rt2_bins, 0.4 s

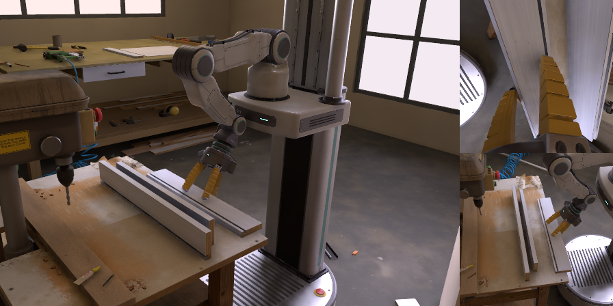R 369 39 15, 59 7 -81, 80 7 59, 73. Camera 1085 956 599, -63 -69 -36, -75 66 3

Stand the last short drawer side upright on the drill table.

0 133 128 123 128 125 128 172
